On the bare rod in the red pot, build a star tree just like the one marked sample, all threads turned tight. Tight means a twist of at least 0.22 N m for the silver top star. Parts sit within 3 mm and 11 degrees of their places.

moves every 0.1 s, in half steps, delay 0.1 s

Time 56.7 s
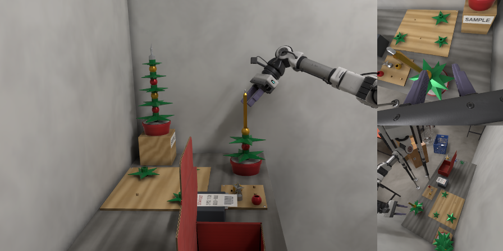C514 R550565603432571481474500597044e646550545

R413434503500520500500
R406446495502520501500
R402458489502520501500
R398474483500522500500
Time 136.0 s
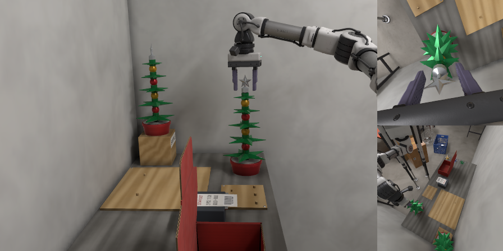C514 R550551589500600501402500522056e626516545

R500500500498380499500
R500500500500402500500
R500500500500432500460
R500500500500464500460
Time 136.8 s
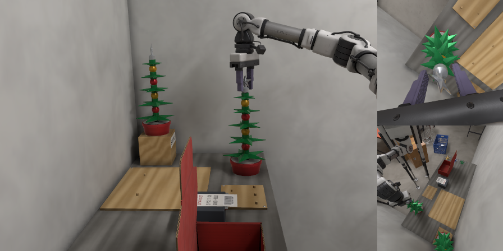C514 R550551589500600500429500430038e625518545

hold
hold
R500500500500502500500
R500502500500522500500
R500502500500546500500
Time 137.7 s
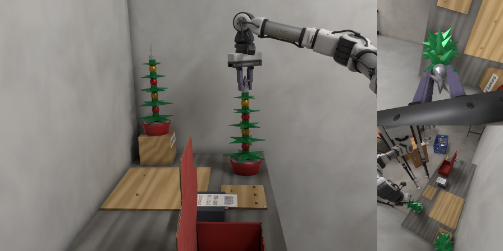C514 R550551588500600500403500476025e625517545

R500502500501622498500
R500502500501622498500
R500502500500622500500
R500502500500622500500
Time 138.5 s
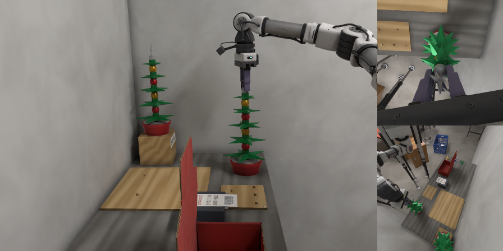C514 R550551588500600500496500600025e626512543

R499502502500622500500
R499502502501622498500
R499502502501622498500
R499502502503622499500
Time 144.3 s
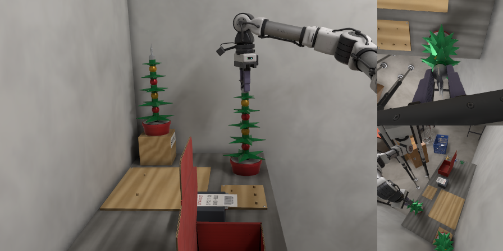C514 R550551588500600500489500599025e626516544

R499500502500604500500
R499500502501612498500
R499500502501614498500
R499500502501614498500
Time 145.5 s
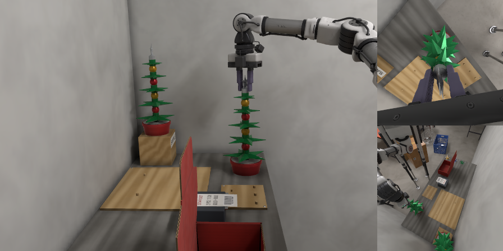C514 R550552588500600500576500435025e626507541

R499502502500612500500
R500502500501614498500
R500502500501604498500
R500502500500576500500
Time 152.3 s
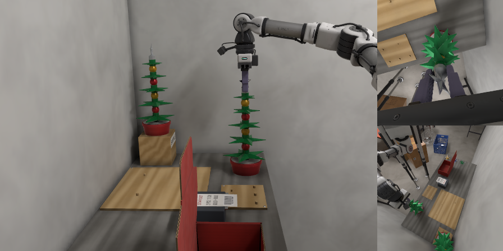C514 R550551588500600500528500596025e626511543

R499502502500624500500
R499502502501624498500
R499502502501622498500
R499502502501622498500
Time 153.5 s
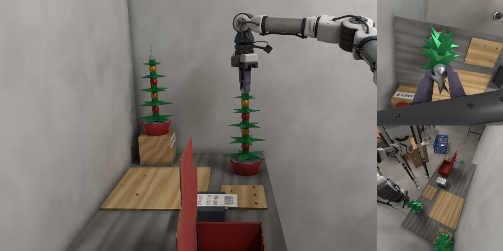C514 R550552588500600500517500402025e626505540

R500502500500552500500
R500502500498524499500
hold
hold
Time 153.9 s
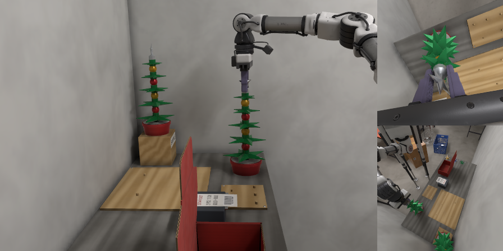C514 R550552589500600500474500403025e626503539

R500502500500500500532
hold
hold
hold
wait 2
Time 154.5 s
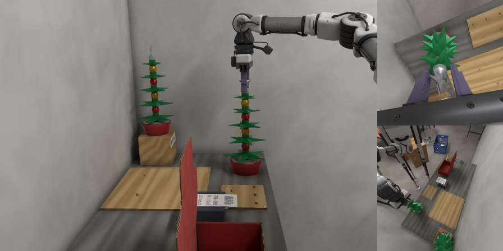C514 R550552588500600500474500403044e626503539

hold
hold
R500500500500492500500
R500498500500470500500
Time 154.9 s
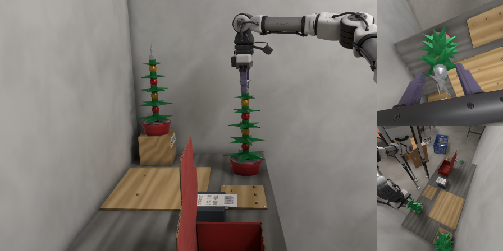C514 R550552588500600500474500403057e626503539

R502498501500444500500
R502500501500416500500
R500500500500396500500
R500502500500388500500
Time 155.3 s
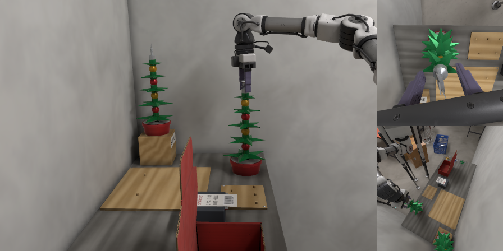C514 R550552589500600500522500402057e626504540

R500500500500388500500
R500500500500388500500
R498500499500388500500
R500500500500388500500
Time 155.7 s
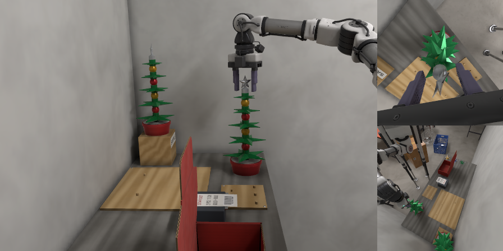C514 R550552589500600500586500450057e626508542

R500500500500388500500
R499500502499388502500
R500500500497386501500
R500500500500386500500
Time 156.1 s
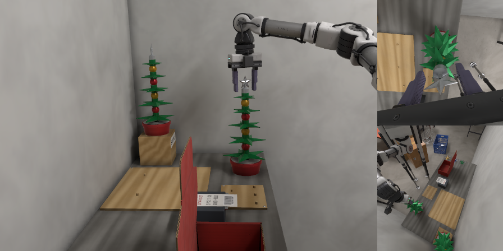C514 R550552589500600500596500529057e626511543

R500500500500388500500
R500500500500388500500
R500500500500388500500
R500500500500388500500
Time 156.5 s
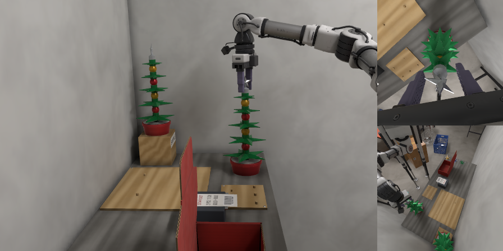C514 R550552589500600500543500590057e626514544

R500500500500398500500
R500500500499424502500
R500502500500452500460
R502500501500478500460
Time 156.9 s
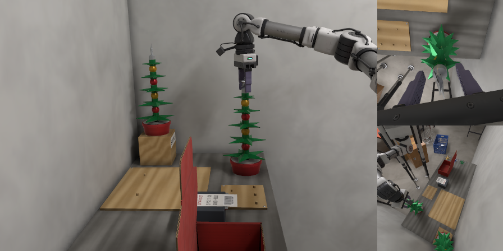C514 R550552588500600500484500599057e626516545

R500500500500494500460
R500500500500500500463
hold
hold
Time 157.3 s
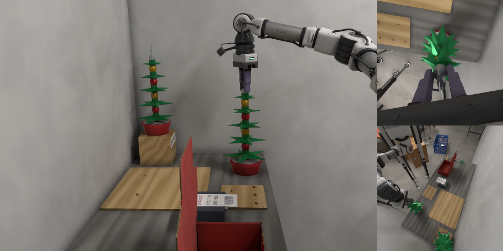C514 R550552588500600500474500597026e626516545

R499500502500510500500
R499500502500530500500
R500500500500558500500
R500500500500590500500
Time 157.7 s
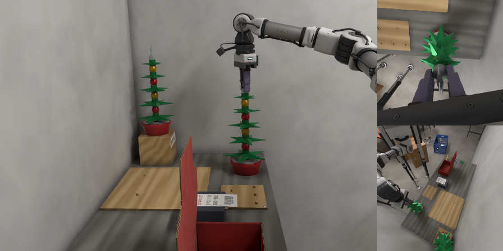C514 R550552588500600500488500599025e626516545

R499500502500610500500
R499500502500616500500
R499500502500618500500
R500500500500618500500
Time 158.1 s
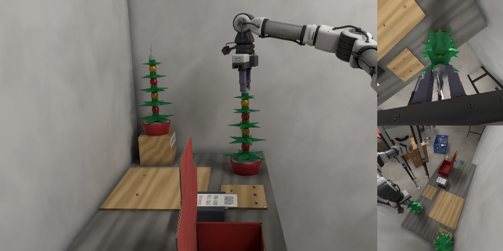C514 R550552588500600500562500578025e626514544

R500500500501618498500
R499500502501618498500e500492496
R499500502501616498500
R499500502501616498500
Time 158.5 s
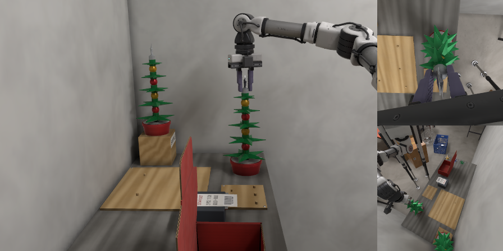C514 R550552588500600500600500504025e626511543

R500500500501618498500
R500500500501618498500
R499500502501606498500
R499500502500580500500
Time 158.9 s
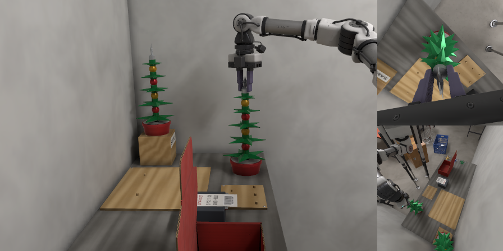C514 R550552588500600500569500428025e626508542

R500500500500552500500
R500500500500526500500
hold
hold
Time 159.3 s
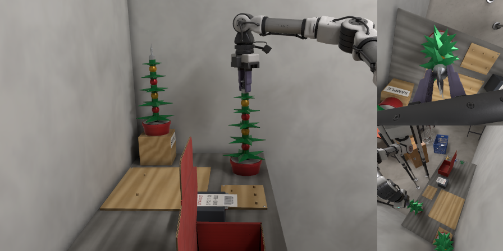C514 R550552588500600500543500410025e626506541

R500502500500516500500
R500502500500532500500
R500502500500536500500
R500502500500532500500
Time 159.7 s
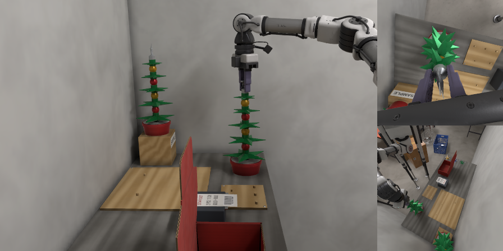C514 R550552588500600500530500404025e626506541

hold
hold
R500502500500502500500
hold
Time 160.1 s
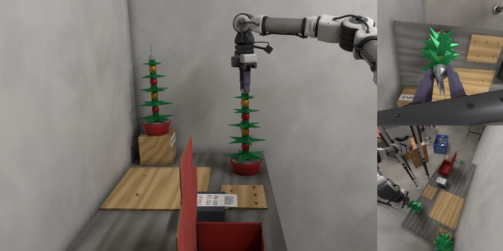C514 R550552588500600500519500402025e626505541

hold
R502502501498518499500
R502502501498534499500
R500502500501536498500
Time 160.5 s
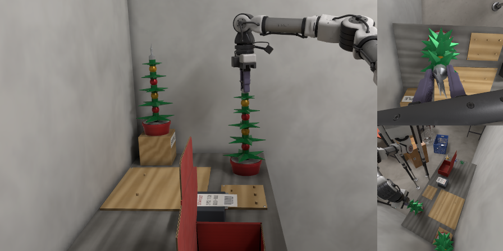C514 R550552588500600500511500401025e626505540

R499502502501530498500
R499502502500518500500
hold
hold
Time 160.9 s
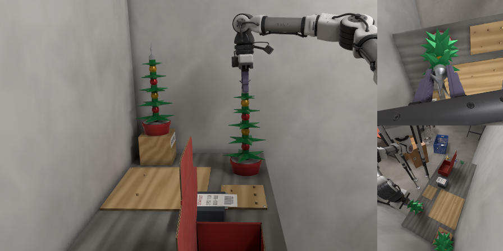C514 R550552588500600500494500400024e626504540

R500502500500516500500
R500502500500530500500
R499502502500532500500
R499502502500526500500
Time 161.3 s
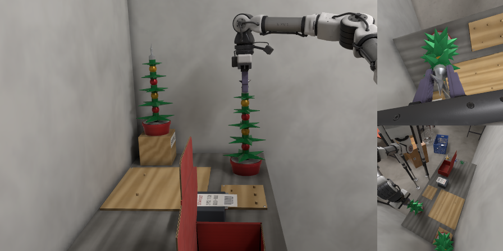C514 R550552588500600500481500402024e626503540

R499502502500516500500
R499502502500508500500
hold
hold
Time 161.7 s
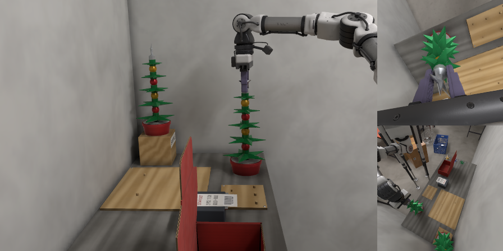C514 R550552588500600500473500404024e625503539

R500502500500502500532
R500498500
R500482500
R502460501
R506430501
R517426497
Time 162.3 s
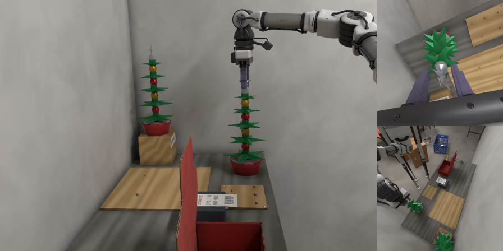C514 R550546589500600500472500404047e625501539

R540436498
R562452499
R572472500
R568486500
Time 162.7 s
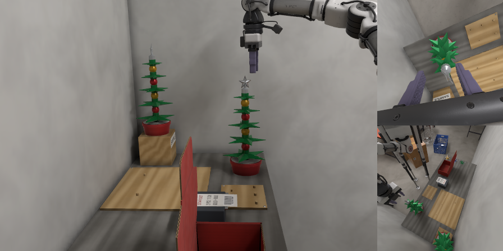C514 R558535588500600500471500404056e629495535

R551498499e546500494
R533502500
R518502499
hold
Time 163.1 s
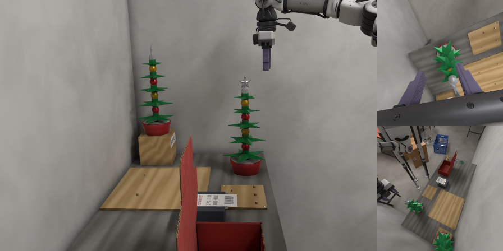C514 R569533588500600500471500404056e639494534

hold
hold
hold
hold
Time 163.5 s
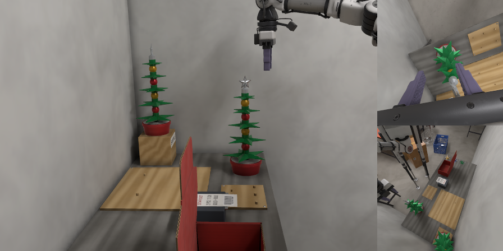C514 R570533588500600500471500404056e640494533

hold
hold
hold
hold
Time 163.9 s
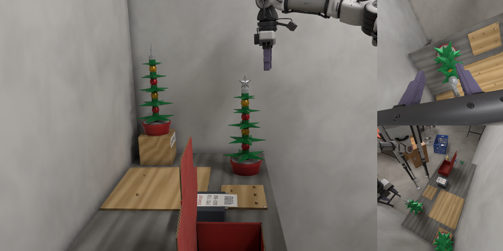C514 R570533588500600500471500404056e639494533

done
